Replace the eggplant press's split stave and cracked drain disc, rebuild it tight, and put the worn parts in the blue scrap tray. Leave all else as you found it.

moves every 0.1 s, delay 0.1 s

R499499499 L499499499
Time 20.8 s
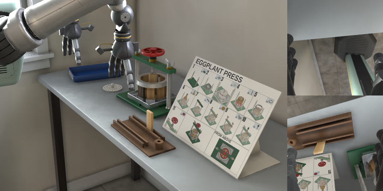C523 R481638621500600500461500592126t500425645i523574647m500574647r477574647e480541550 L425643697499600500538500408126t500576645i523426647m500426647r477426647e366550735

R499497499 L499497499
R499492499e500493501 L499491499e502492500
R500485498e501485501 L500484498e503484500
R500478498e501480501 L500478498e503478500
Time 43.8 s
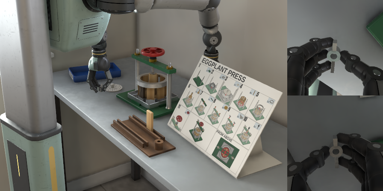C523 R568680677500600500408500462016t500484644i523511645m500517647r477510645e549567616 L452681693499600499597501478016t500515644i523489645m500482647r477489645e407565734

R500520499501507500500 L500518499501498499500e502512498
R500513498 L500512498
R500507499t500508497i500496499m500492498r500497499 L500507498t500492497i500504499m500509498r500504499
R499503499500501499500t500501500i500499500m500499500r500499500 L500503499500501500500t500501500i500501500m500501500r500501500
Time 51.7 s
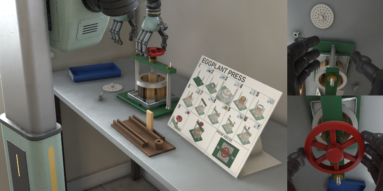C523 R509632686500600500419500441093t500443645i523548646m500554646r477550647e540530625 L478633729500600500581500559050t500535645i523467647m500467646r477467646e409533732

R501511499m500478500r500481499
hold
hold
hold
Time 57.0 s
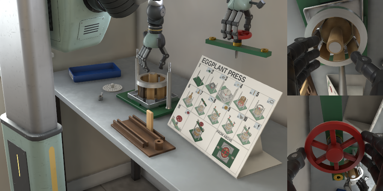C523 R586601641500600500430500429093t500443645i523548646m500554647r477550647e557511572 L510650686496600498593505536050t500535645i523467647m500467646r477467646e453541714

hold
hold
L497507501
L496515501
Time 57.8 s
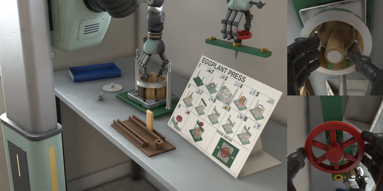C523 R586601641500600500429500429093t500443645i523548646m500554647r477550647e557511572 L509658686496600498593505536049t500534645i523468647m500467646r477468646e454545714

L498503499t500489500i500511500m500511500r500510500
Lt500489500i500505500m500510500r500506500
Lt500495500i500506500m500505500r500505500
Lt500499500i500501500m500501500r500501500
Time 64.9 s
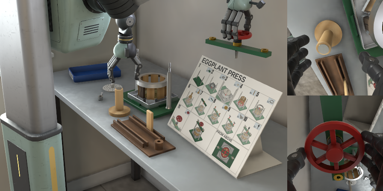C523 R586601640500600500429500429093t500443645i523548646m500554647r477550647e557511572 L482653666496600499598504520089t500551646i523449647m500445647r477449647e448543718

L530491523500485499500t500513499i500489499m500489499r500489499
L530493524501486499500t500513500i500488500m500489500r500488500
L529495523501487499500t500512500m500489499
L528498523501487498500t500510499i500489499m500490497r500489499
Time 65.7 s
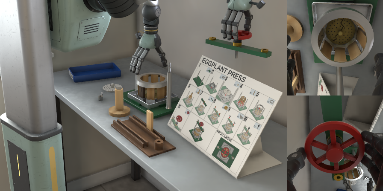C523 R586601641500600500429500429093t500443645i523548646m500554647r477550647e557511572 L507651685498600499583502555126t500579643i523421644m500418642r477421644e450543717

L501511502m500497498
L498506500m500501500
L498502499m500502501
L498500499500499500500
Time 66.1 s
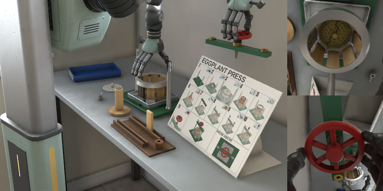C523 R586601640500600500429500429093t500443645i523548646m500554647r477550647e557511572 L509656686499600499581501558126t500588637i523413639m500412638r477414639e452547716

L498499500m500501501
hold
hold
hold
L497507500
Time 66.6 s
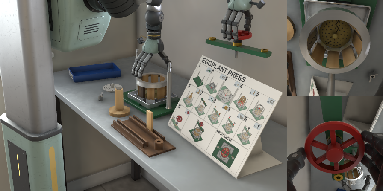C523 R586601641500600500429500429093t500443645i523548646m500554647r477550647e557511572 L510656686498600499581502559126t500589636i523413639m500413639r477413639e452547716

L497515500
L497516500
L498513500i500502501m500502501r500501501
L498510500t500496503i500506504m500506504r500505504
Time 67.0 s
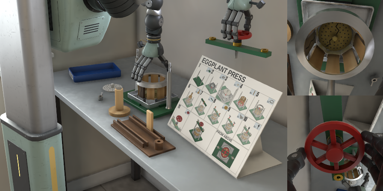C523 R586601641500600500429500429093t500443645i523548646m500554647r477550647e557511572 L509662686498600499581502559126t500589636i523413639m500413639r477413639e453551715

L498507500t500493505i500509506m500509506r500508505
Lt500490507i500511507m500511507r500511507
Lt500489507i500511505m500511505r500511505
L498499499t500488504i500512502m500512502r500512503
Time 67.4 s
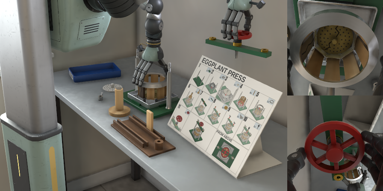C523 R586601641500600500429500429093t500443645i523548646m500554647r477550647e557511572 L509665687498600499581502559126t500584640i523421644m500421644r477420644e453553715

Lt500490502i500512500m500499499r500512501
Lt500501499i500499500m500503501r500501500
Lt500494503i500502502m500507503r500503502
L498498500t500485506i500507504m500511504r500508504
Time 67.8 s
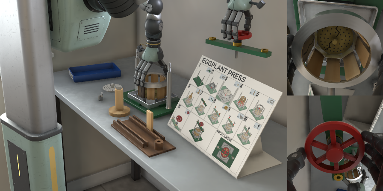C523 R586601641500600500429500429093t500443645i523548646m500554647r477550647e557511572 L509665686498600499581502559126t500580642i523429646m500425645r477428645e453553715

Lt500478508i500512504m500513504r500512504
Li500510503
Lt500476508i500513502m500516504r500514503
hold
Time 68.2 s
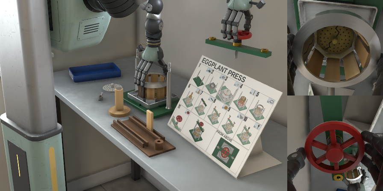C523 R586601640500600500429500429093t500443645i523548646m500554647r477550647e557511572 L509665686499600499581502559126t500578643i523431647m500426646r477429647e453553715

hold
L498496500
L498492500
L498489499e501492500
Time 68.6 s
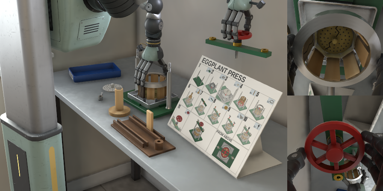C523 R586601641500600500429500429093t500443645i523548646m500554647r477550647e557511572 L509663687499600499581502559126t500578643i523431647m500427646r477430647e453552715

L498488499e501491500
L498485500e500490500
L498484500m500514503
L497490500
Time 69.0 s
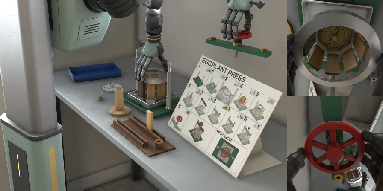C523 R586601640500600500429500429093t500443645i523548646m500554647r477550647e557511572 L509658686499600499581502559126t500578643i523431647m500427646r477430647e452548715

L498495500
hold
hold
L502489502
L508480506500498499500
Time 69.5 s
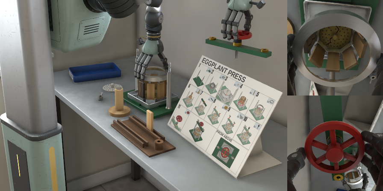C523 R586601641500600500429500429093t500443645i523548646m500554647r477550647e557511572 L509657686498600499581502559126t500578643i523431647m500427645r477430647e452546715

L519482513500496499500
L527490522500496500500
L525495533500495500500
L516497543500494500500
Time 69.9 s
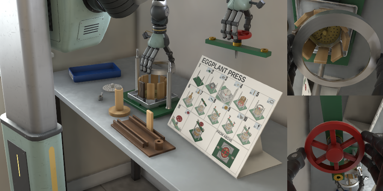C523 R586601640500600500429500429093t500443645i523548646m500554647r477550647e557511572 L519651694499600499578502563126t500578644i523431647m500427645r477430647e456545712

L505498550500493499500
R496494500500500500500 L497498553500493499500
L492498552500493499500
L489498552500492499500
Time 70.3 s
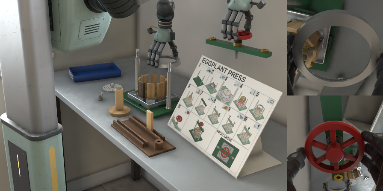C523 R586601641500600500429500429093t500443645i523548646m500554647r477550647e557511572 L522651713499600499572502570126t500578644i523431647m500427645r477430647e454546714

L487499552501491500500
L485499551501492500500
L481499549500492499500
L475499547500492499500
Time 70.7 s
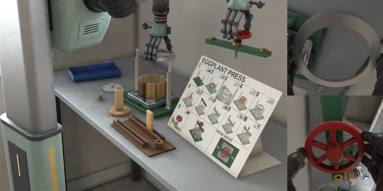C523 R586601641500600500429500429093t500443645i523548646m500554647r477550647e557511572 L518652736499600499563502578126t500578644i523431647m500427645r477430647e452548716

L469500534501493500500
L466502521501494500500
L469514511500494500500e483507512
L475528505500494500500e490516506
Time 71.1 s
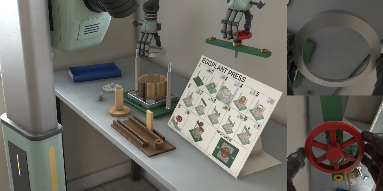C523 R586601641500600500429500429093t500443645i523548646m500554647r477550647e557511572 L506653752499600499554501584126t500578644i523431647m500427645r477430647e443549722

L483542502500494500500e499528499
L489548501500494500500e505535493
L493549500500494500500e512538488
L495545500501495499500e513537486
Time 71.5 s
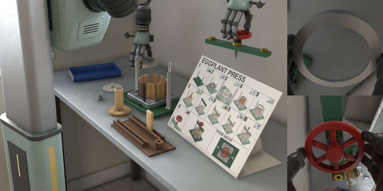C523 R586601641500600500429500429093t500443645i523548646m500554647r477550647e557511572 L498670754499600498546502589126t500578644i523431647m500427645r477430647e441559723

R497495499 L496535499501497499500e513532485
L497523499e513524487
Rt500538496i500480499m500479499 L498514498500499499500e512518489
L498509499t500482506i500509502m500510503r500510502e509513491
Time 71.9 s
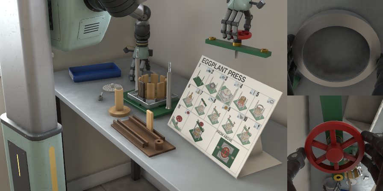C523 R586601641500600500429500429093t500443645i523548646m500554647r477550647e557511572 L498686754499600499541502591126t500578644i523431647m500427645r477430647e445572718

L498504499500500500500t500494503i500503501m500503501r500503501
L497501499500501500500t500501500i500499500m500499500r500499500
L497500499500501500500
hold
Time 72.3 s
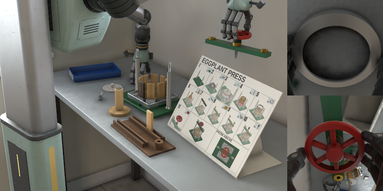C523 R586601640500600500429500429093t500443645i523548646m500554646r477550647e557511572 L498689754500600499541501591126t500580643i523430646m500426645r477428646e446574717

Lt500499500i500500501m500500501r500500501
Lt500502498i500497500m500498500r500498500
Lt500505496i500491497m500493497r500492497
Lt500509494i500486494m500492496r500488494
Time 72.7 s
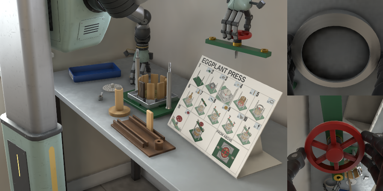C523 R586601641500600500429500429093t500443645i523548646m500554646r477550647e557511572 L498689754499600499542501591126t500580642i523428646m500424645r477426646e446574717

Lt500509494i500484490m500491494r500487492
Lt500505497i500492494m500495496r500493495
Lt500501500i500498498
hold
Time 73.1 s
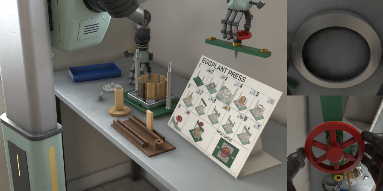C523 R586601641500600500429500429093t500443645i523548646m500554646r477550647e557511572 L498689754499600499542502591126t500589637i523413639m500415640r477414639e446575716

L497497498i500501501
L497494498
L497491499t500499500r500501500
L497489500
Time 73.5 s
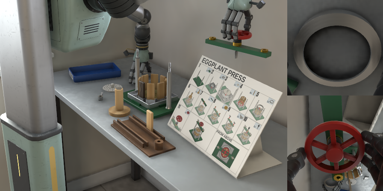C523 R586601641500600500429500429093t500443645i523548646m500554646r477550647e557511572 L498688754499600499542502591126t500588638i523414639m500414639r477414639e446574717

L498488499t500493504i500503502m500501501r500502502e499499499
L498485498500501500500t500491506i500507504m500504503r500505504
L495481496t500489507i500510506m500507506r500508506
L493476494499502500500t500488504i500511505m500510506r500511506
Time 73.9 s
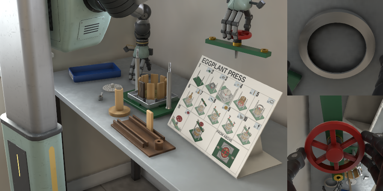C523 R586601641500600500429500429093t500443645i523548646m500554646r477550647e557511572 L498683754499600499542501591126t500582641i523418642m500416640r477417641e444571719

L490472490499503500500t500488503i500511504m500512505r500511504
L486472485499503501500t500493501i500510502m500512503r500512502
L484473482498503501500t500499500i500509501m500510501r500510501
L483475481498504501500i500510500m500510500r500510500
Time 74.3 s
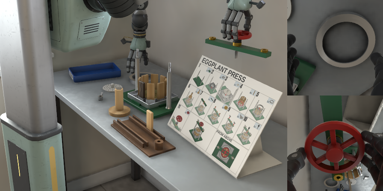C523 R586601641500600500429500429093t500443645i523548646m500554646r477550647e557511572 L493670748498600497546503589121t500570645i523433647m500432647r477433647e433559727

L483476480498504501500t500499500i500510500m500510500r500510500
L483477480498504501500t500495500i500510500m500510500r500510500
L482477479497504501500t500491500i500510500m500510500r500510500
L482478479497504501500t500490500i500511500m500511500r500511500
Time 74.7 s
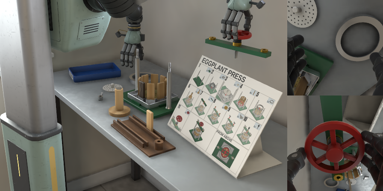C523 R586601641500600500429500429093t500443645i523548646m500554646r477550647e557511572 L487661740497600495551506586108t500568645i523444647m500443646r477444647e425554731

L482478479498504502500t500489499i500511500m500511500r500511500
L482478479498505502500t500490499i500512500m500511500r500511500
L482478479498505501500t500490499i500512500m500511500r500511500
L482478479498504501500t500490500i500512500m500512500r500512500
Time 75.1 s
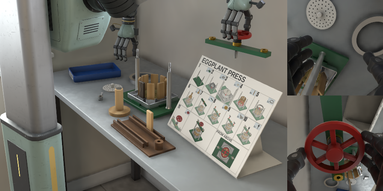C523 R586601641500600500429500429093t500443645i523548646m500554646r477550647e557511572 L479651730495600493557509581080t500555645i523459647m500457646r477459647e415547733

L482478479498504502500t500489500i500511500m500512500r500512500e490484501
L482478479498504502500t500489500i500511500m500512500r500512500e493477499
L482477479498504502500t500489500i500512500m500512500r500512500e494478498
L483478478498504501500t500489500i500512500m500512500r500512500
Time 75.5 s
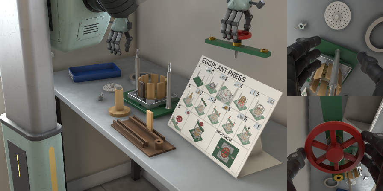C523 R586601641500600500429500429093t500443645i523548646m500554646r477550647e557511572 L472641722492599491562512578054t500543645i523473647m500472647r477473647e410538733

L483478479498504501500t500489500i500505500m500506500r500505500
L483480481498503501500t500488500i500505500m500505500r500505500e492485498
L485482483499502501500t500488500m500504500e496480496
L488486486499502501500t500488500
